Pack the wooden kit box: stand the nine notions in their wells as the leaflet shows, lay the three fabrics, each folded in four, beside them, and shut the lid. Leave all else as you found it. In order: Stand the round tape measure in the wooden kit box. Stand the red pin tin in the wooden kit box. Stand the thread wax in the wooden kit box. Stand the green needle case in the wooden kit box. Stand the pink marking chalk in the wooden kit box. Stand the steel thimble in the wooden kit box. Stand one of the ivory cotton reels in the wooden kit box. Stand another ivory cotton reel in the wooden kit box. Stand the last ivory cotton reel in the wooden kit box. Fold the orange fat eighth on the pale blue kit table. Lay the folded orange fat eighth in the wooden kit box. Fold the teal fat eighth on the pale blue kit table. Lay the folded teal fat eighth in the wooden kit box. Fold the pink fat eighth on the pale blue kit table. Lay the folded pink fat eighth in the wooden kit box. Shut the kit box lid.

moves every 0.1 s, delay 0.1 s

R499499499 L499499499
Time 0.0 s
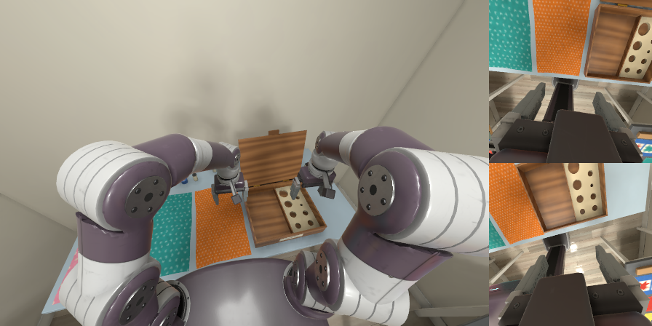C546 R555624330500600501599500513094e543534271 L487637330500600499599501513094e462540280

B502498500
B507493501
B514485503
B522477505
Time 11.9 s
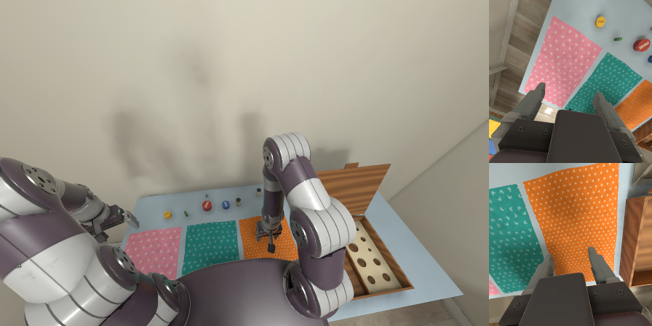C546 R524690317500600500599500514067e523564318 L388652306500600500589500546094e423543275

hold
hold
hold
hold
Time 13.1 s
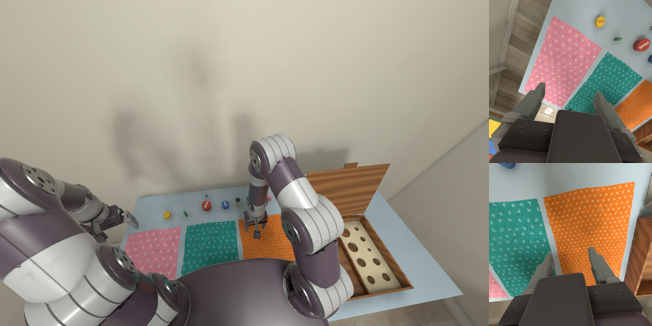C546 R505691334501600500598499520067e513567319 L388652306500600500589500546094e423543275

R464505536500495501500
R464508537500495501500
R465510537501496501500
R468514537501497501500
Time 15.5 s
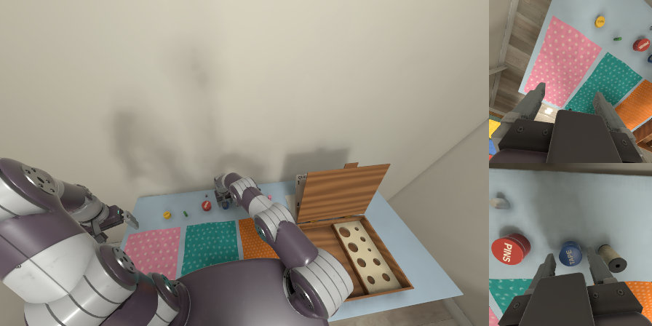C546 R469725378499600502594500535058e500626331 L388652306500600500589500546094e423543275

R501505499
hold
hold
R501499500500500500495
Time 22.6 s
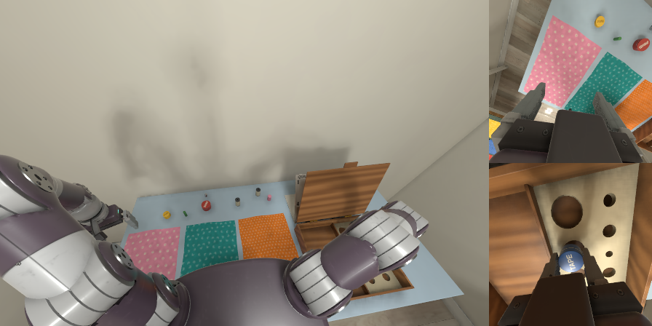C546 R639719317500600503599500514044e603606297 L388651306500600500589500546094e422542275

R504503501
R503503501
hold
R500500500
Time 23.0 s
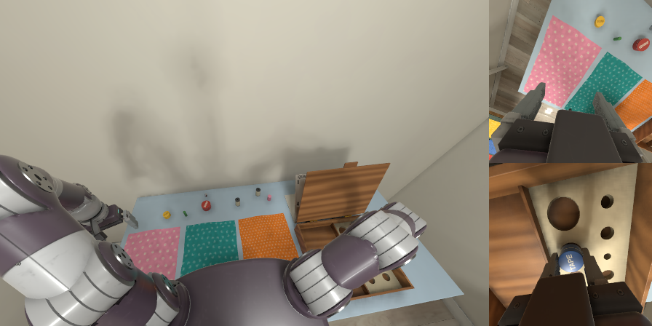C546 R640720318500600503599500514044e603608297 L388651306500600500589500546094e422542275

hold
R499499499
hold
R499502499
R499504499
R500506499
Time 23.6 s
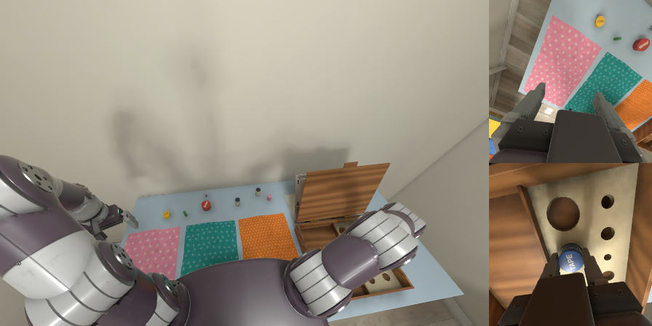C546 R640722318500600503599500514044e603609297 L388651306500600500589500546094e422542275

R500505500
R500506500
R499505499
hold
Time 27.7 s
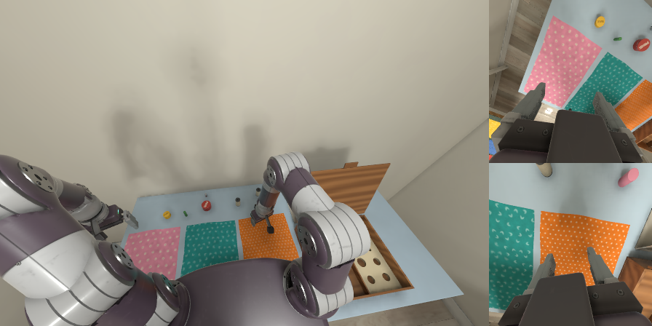C546 R513701344494599512588500547067e521578320 L388652306500600500589500546094e423542275

R454502525
R463502520501497502500
R473501515
R478500513501498501500
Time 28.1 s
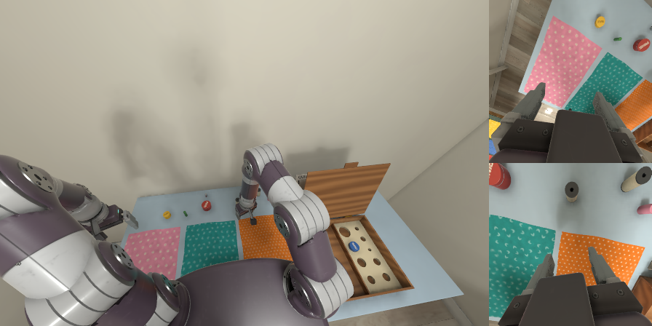C546 R495702353492599513586501551067e510579327 L388652306500600500589500546094e423542275

R479500511501498501503
R476501513501498501505
R467502518501498501500
R458503523501498500500
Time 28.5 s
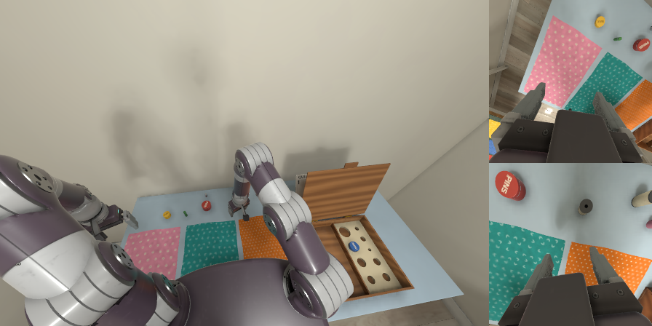C546 R487703357489599514585502553072e504582329 L388652306500600500589500546094e423542275

R454503526502497499500
R454503524502497501504
R458503522502497501500
R464503518501498501500
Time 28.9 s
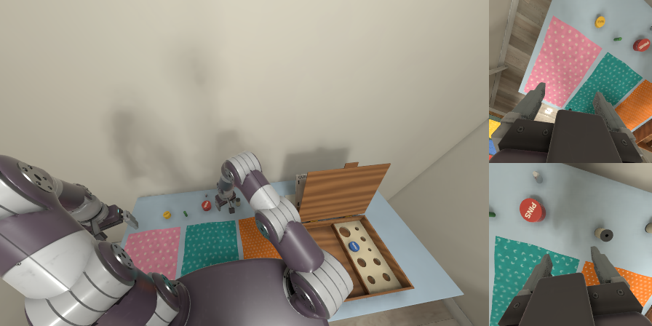C546 R466705369490598515582500557076e497592327 L388652306500600500589500546094e423542275

R471502514501498501500
R479501511501498502500
R489500505
hold
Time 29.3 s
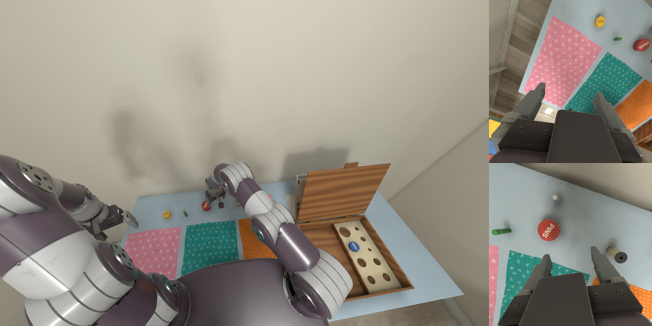C546 R457705373489598515581500558076e494599327 L388652306500600500589500546094e423542275

hold
hold
hold
R502499499
R503500499
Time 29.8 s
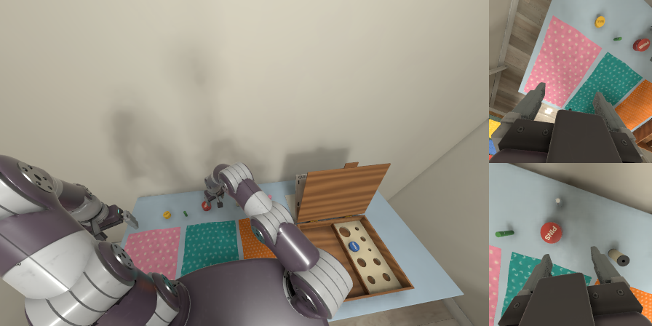C546 R456705373488598516581500559076e494599327 L388652306500600500589500546094e423542275

hold
hold
hold
B500502500
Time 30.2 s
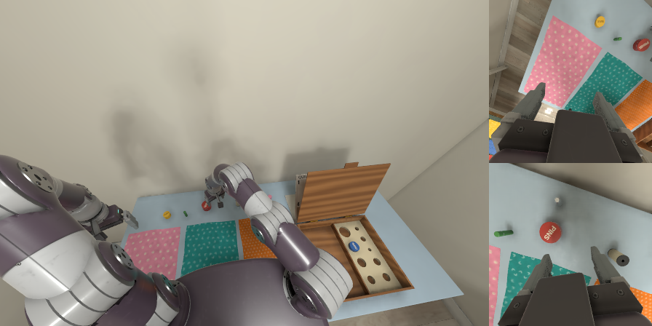C546 R457706373488598516581500559076e494599327 L388652306500600500589500546094e423542275

B502512500
B505525500
B506536500
B506537500
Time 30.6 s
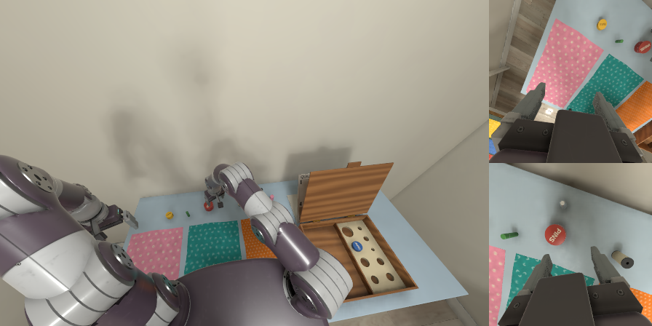C546 R455705373488598515581501559076e491599327 L387651306500600500589500546094e421542275

B505528499
hold
hold
hold
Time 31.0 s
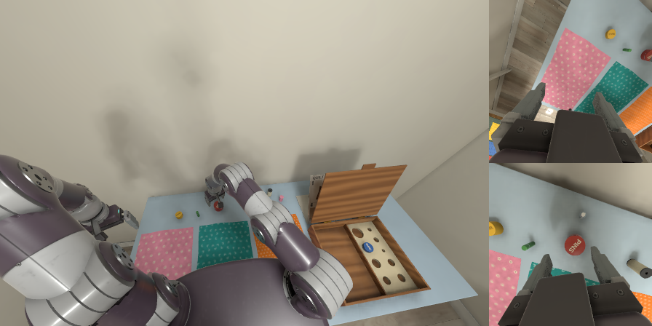C546 R459706373489598515581500559076e497599327 L390652306501600500589499546094e427542275

hold
hold
hold
hold
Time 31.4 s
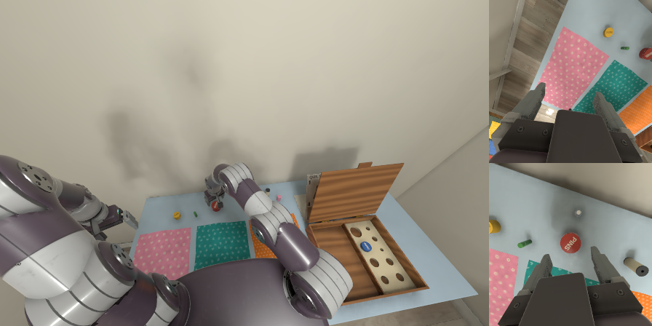C546 R457706373488598516581500559076e494599327 L388652306500600500589500546094e423542275

hold
hold
hold
R501500499
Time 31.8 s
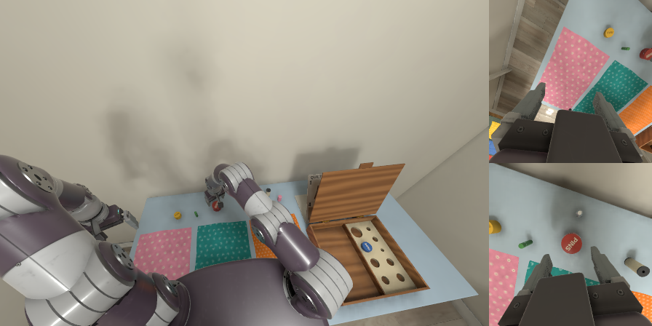C546 R457705373488598516581501559076e493599327 L388652306500600500589500546094e423542275

R499508501
R499517502
R499527504
R500532505500500500496
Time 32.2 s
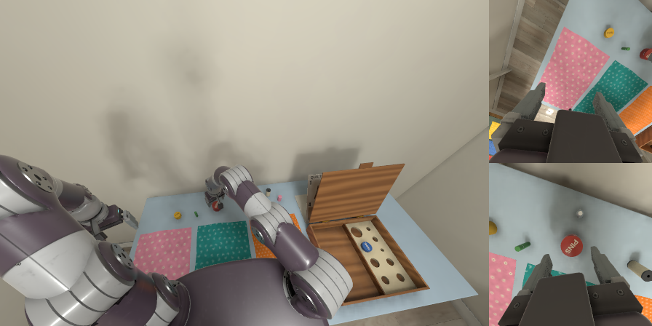C546 R456712375489598515581500559076e494606328 L388652306500600500589500546094e423542275

R500531503
R500526501
R500519500
R500512500
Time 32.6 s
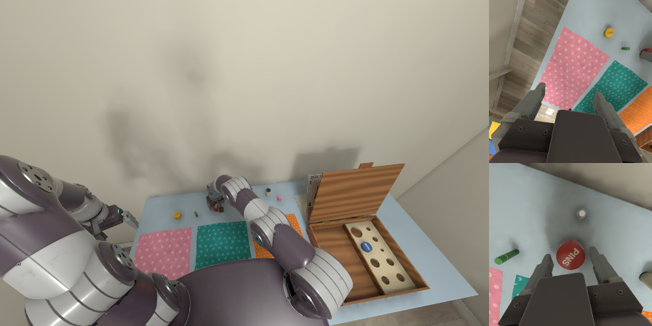C546 R456725376489598515581500559072e493619328 L388652306500600500589500546094e423542275

R501505500
R501501499501500500497
hold
R501499499500500500495
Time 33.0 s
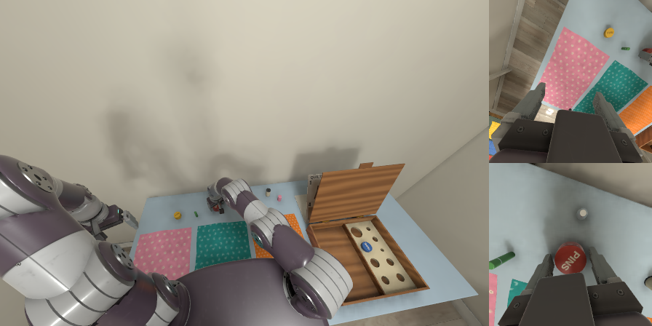C546 R456726376489598516581500559064e493621328 L388652306500600500589500546094e423542275

hold
R501499499500500500495
hold
R501499499500500500495
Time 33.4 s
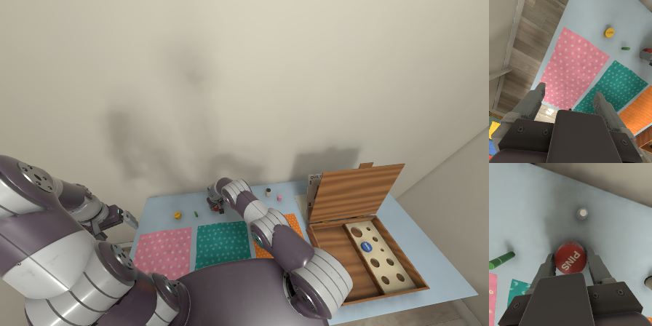C546 R456726376489598515581500559055e493621328 L388652306500600500589500546094e423542275

hold
R501499500500500501495
hold
R501499499500500500495
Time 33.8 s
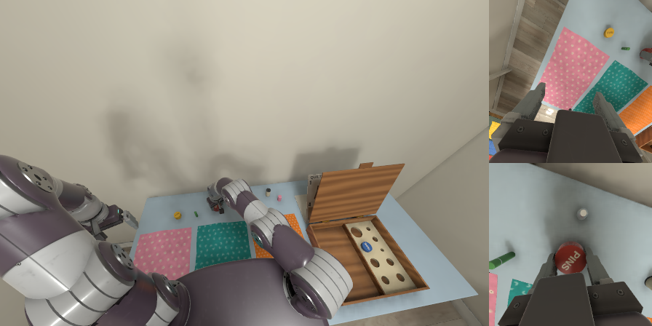C546 R456726376488598515581500559054e494621328 L388652306500600500589500546094e423542275

R501499499
hold
hold
R501487499
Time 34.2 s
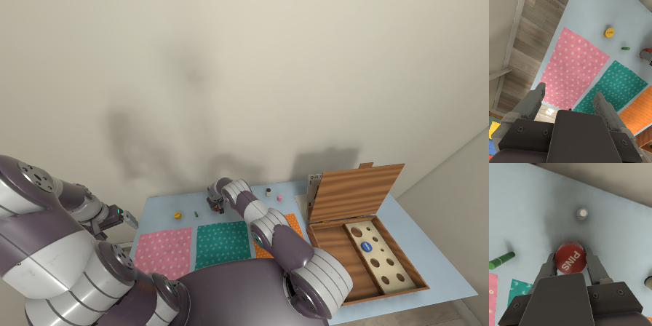C546 R456726376489598515581500559054e494621328 L388652306500600500589500546094e423542275

R502473499
R505458498
R511453494
R525460487500503500500
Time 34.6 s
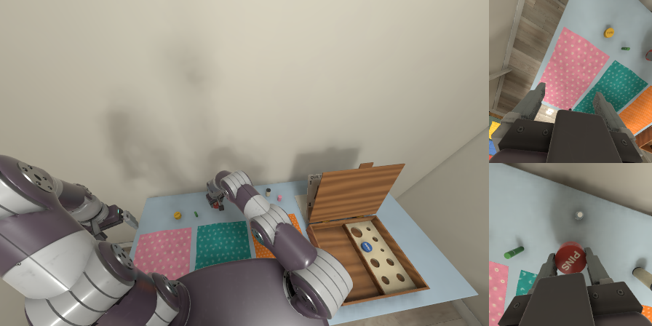C546 R459709374488598516581500558054e494604328 L388652306500600500589500546094e423542275

R539474480499506500500
R548486476499507499500
R550492475499507499500
R551495474499507499500
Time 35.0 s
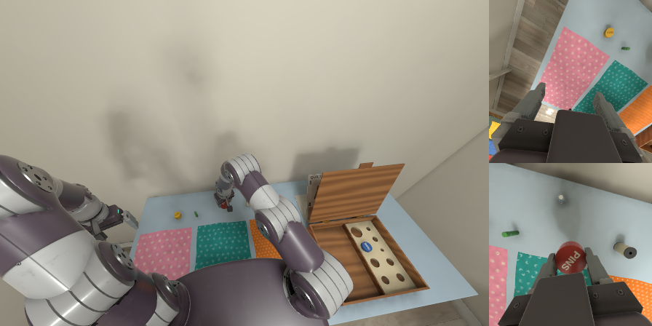C546 R475704367490598517586500551054e500588329 L388652306500600500589500546094e423542275

R550496475499506499500
R539497480499505500500
R526497487
R519498490500503500500
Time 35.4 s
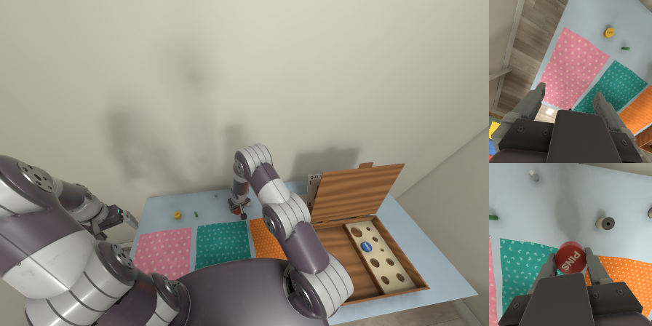C546 R491703359491598517589501545054e507581330 L388652306500600500589500546094e423542275

R519498489
R519498490500503499500
R525498487500503499500
R537497482500505500500
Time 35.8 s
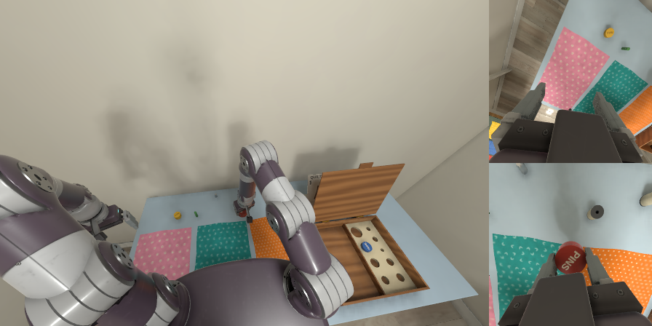C546 R501702354492598518591500541054e511579330 L388652306500600500589500546094e423542275

R547496477500506500500
R550496475499507500500
R550496475500507500500
R550496476500507499500
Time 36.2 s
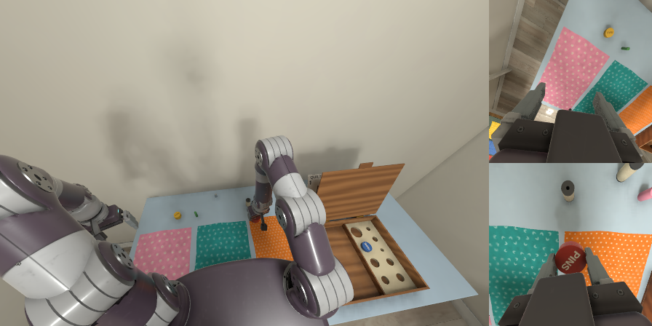C546 R518701345492598518594501533054e523576333 L388652306500600500589500546094e423542275

R551496477500507499500
R552497479500507499500
R552497481500507500500
R553497483500507500500
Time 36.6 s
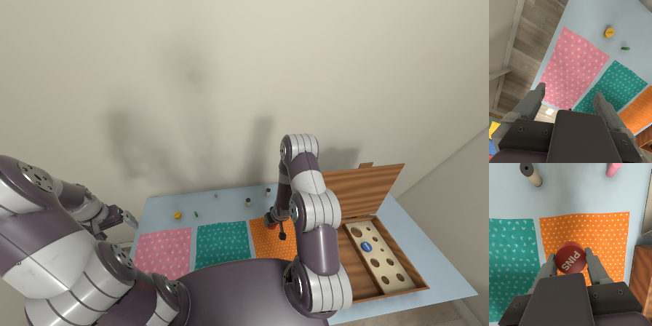C546 R542700336494598519597502523054e544575334 L388652306500600500589500546094e423542275

R553498485499507499500
R553498487499507499500
R553498489500506499500
R554498492
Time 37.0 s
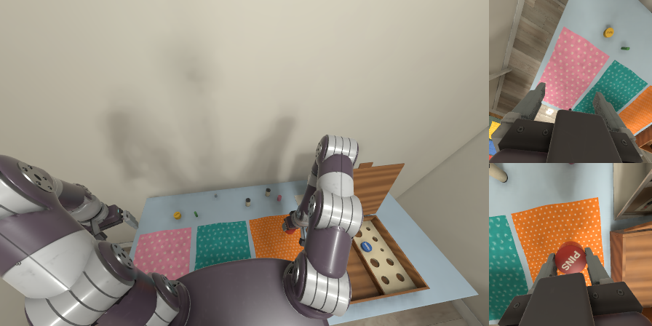C546 R561699331496598519599502515054e568575329 L388652306500600500589500546094e422542275

R555498494
R555499496
R555499498
R556499500500500500500
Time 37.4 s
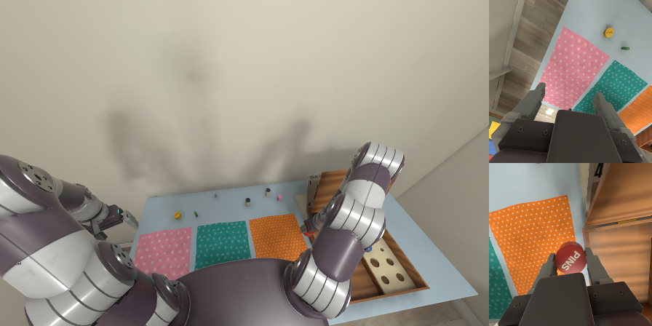C546 R584699330496598519599501514054e586574318 L388652306500600500589500546094e422543276

R557499502
R557499504e524504481
R557500506e520507484
R554500507
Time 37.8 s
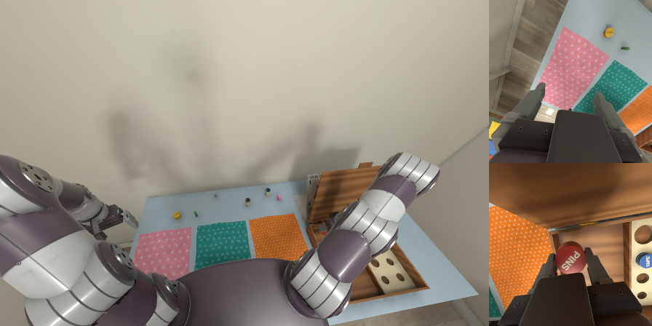C546 R609699331496598519599501515054e597575310 L388651306500600500589500546094e422542275

R554500507
R555500506
R556500506
R556500506
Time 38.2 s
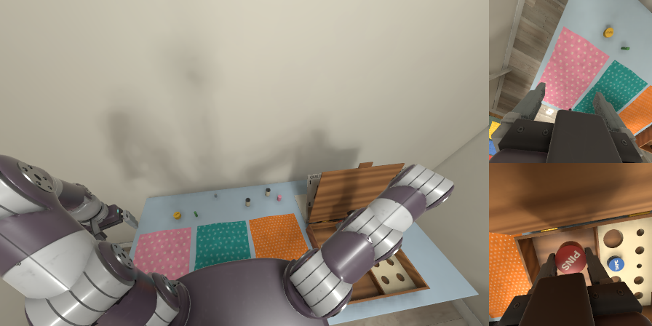C546 R629699334496598519599501514054e605582305 L388651306500600500589500546094e422542275

R554503506500500499500
R551509506
R543516506500500499500
R527524504
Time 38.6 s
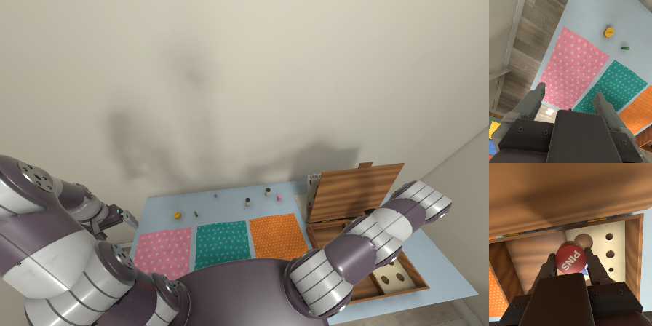C546 R651704336496598518599502515054e611596303 L387651306500600500589500546094e422542275

R514529503
R504530501
R500526501
R498521500
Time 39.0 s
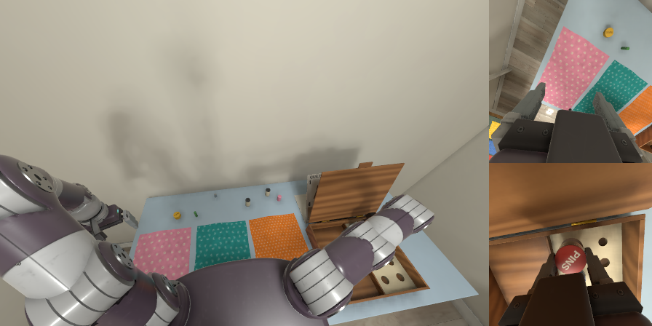C546 R654716337496598518599501514054e613610303 L388651306500600500589500546094e422542275

R498515500
hold
R499500500
hold
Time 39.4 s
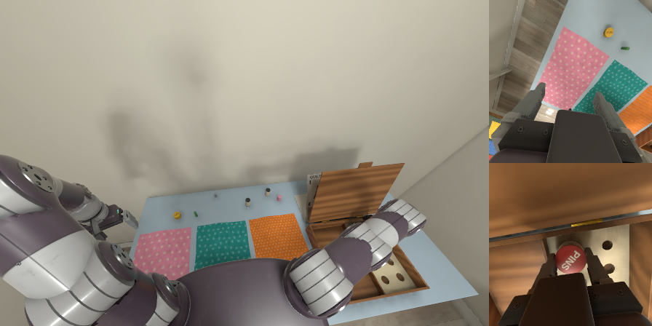C546 R654719337497598519599500514054e613614303 L388651306500600500589500546094e422542275

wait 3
R498499500
R497498500
hold
hold
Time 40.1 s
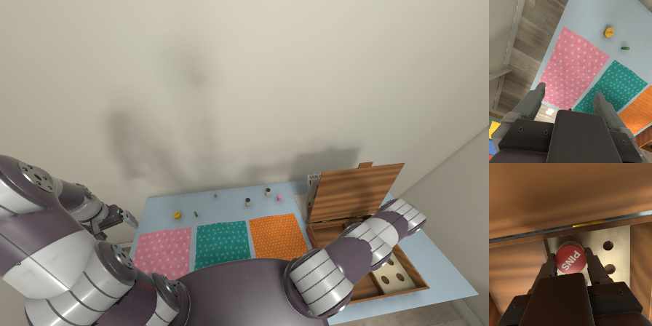C546 R653719337497598519599500514054e613613303 L388651306500600500589500546094e422542275

hold
hold
R500500498500500499500
R501500497500500498500
R502500497500500498500
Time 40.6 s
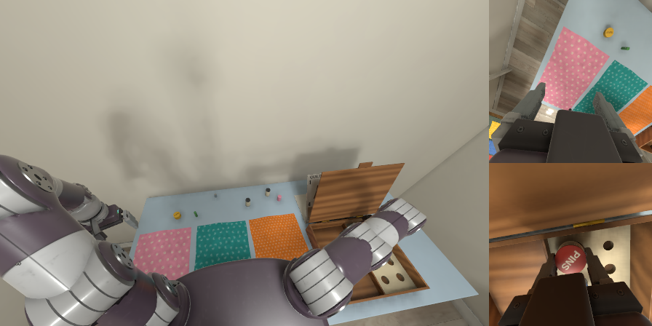C546 R653719337498598519599499514054e613613303 L388651306500600500589500546094e422542275

R502499498500500498500
hold
hold
R499499500
R499500501
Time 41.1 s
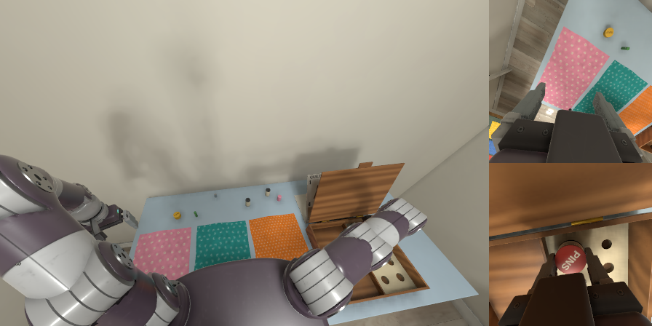C546 R654720337500598518599498515054e613613303 L388651306500600500589500546094e422542275

hold
R500501499
R500504499
R499506499
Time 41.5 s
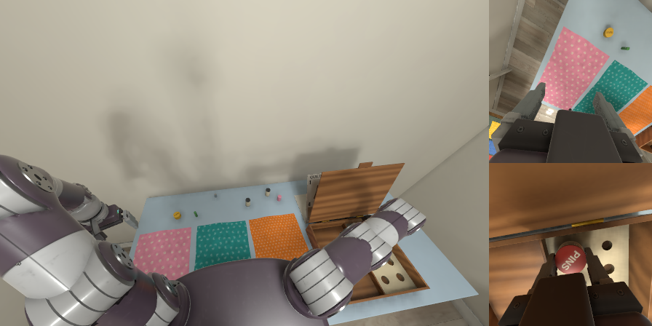C546 R654721337500598518599498515054e613614303 L388651306500600500589500546094e422542275

R499506499
R499505499
R499503499
hold
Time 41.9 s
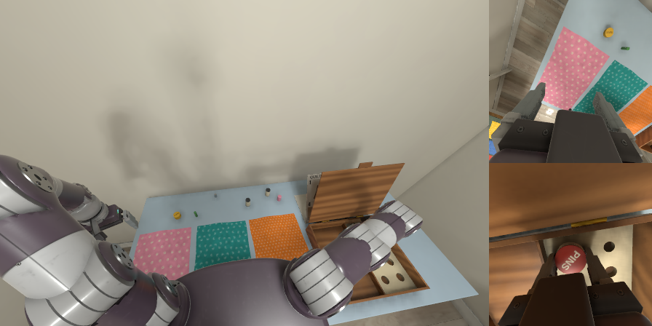C546 R654723337500598519599498515054e613617303 L388651306500600500589500546094e422542275

hold
R499500499500500500510
hold
hold
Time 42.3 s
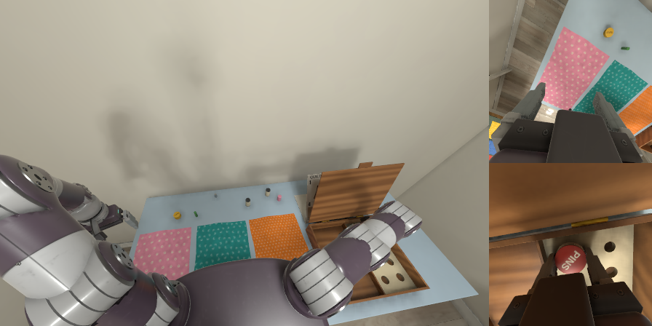C546 R654724337500598519599498515064e613617303 L388651306500600500589500546094e422542275

hold
R500493500
R500483500
R500470500
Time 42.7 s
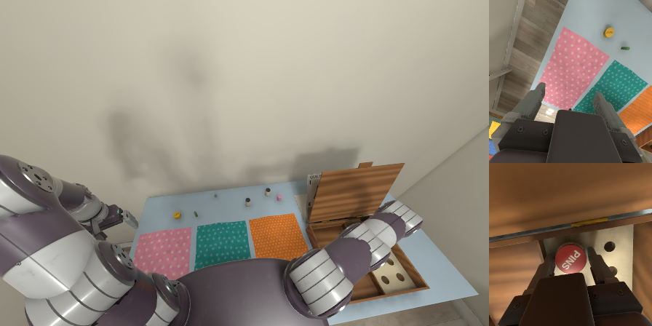C546 R654719337500598519599498514064e612614303 L387651306500600500589500546094e422542275

R499460499
R492455498
R481457496
R467467493
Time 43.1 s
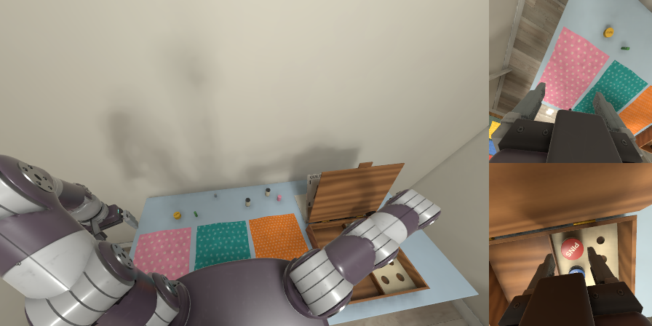C546 R651705336500598519599497514064e611596303 L388651306500600500589500546094e422542275

R454480491500500501500
R446491491
R443496490
R441497490500500502500
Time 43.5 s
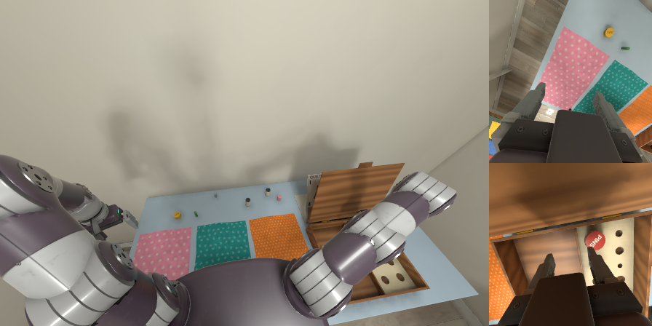C546 R628699332500598519599497514064e604582305 L388651306500600500589500546094e422542275

R442498489
R443498489
R442499488
R441499487
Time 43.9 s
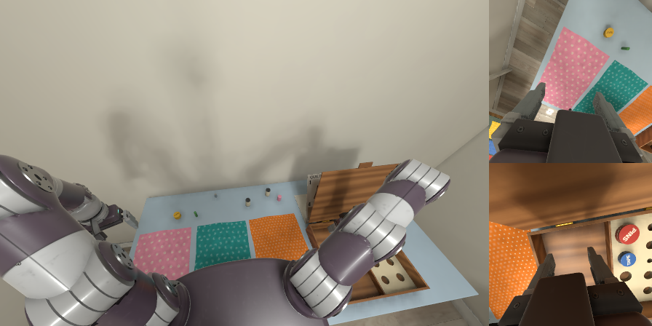C546 R608699329499598519599499513064e595576307 L388651306500600500589500546094e422542275

R441499487
R442499487e452499488 Le500499500
R443499488
R443499489
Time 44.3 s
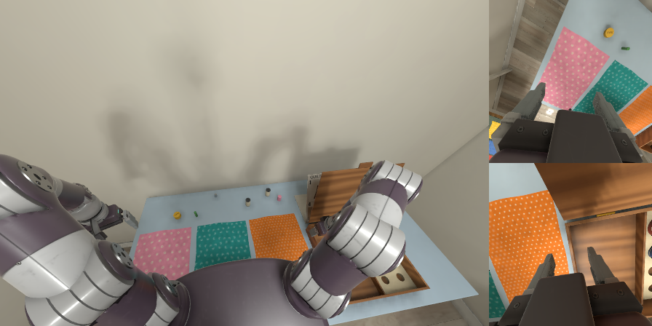C546 R584699325499598519599499514064e576575303 L388651306500600500589500546094e422542275

R444499491
R444500493497499501500
R444500495494497500500
R445500498492496499500
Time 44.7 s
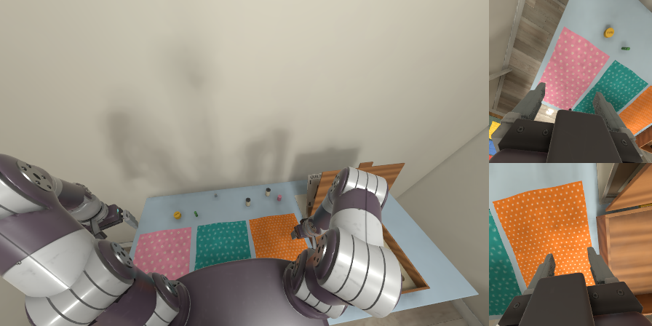C546 R561698322499599515599499515064e556574301 L388651306500600500589500546094e422542276

R445501501491495499500
R445501506491495500500
R446502511492495500500
R448504516494494500500
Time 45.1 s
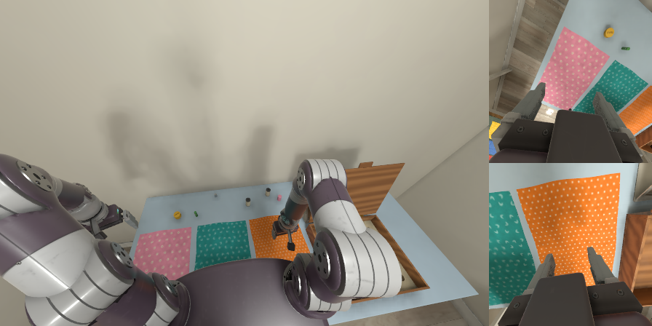C546 R538699325501600502598498521064e538573312 L388651306500600500589500546094e422542276

R449505520497493501500
R452505522500494502500
R458504522501495502500
R464504521501495501500
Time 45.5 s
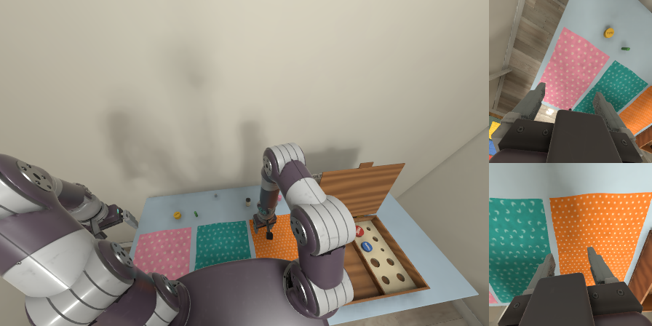C546 R516701334501600500595499530064e521575324 L388651306500600500589500546094e423542275

R471504518500496501500
R478503514500497501500
R484503511501497501500
R485502510501497501500
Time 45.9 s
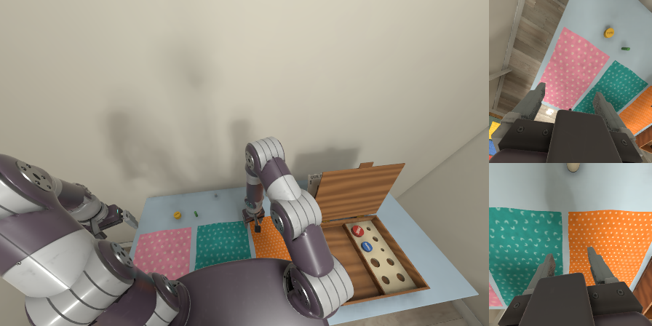C546 R507702339501600501594499535064e512576329 L388651306500600500589500546094e423542275

R484501509500498501500
R483501510499498501500
R474503517499496501500
R462505524500495501500
